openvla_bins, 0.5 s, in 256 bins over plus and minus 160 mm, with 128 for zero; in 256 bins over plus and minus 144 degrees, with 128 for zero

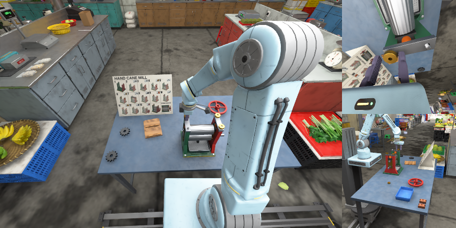R 83 20 681, 0 65 76, -4 76 -65, 40. Base. Head 0 49. Camera 778, 0 -65 -76

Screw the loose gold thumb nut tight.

140 124 132 128 97 92 142 128 128 128 128 128
